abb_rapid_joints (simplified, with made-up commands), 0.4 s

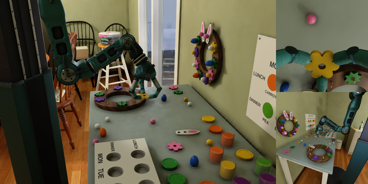R joints -38 -2 121 -24 -86 -148, 365 163 95, 0 -1 -100, -100 0 0, 39, tips 0 -28 136, 24 14 136, -24 14 136. Torso joints 788. Base. Camera 710 -783 521, -34 86 -37, 93 36 -2
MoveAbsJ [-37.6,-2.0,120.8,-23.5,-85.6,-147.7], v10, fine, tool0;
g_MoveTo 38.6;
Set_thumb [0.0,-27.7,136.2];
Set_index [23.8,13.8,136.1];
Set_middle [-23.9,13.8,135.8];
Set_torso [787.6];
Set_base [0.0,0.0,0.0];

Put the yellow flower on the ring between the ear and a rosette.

MoveAbsJ [-57.1,-1.3,119.0,-30.9,-91.1,-134.6], v300, fine, tool0;
g_MoveTo 23.7;
Set_thumb [0.0,-24.4,134.6];
Set_index [20.0,10.9,133.8];
Set_middle [-20.0,11.9,133.7];
Set_base [-0.1,0.0,0.0];
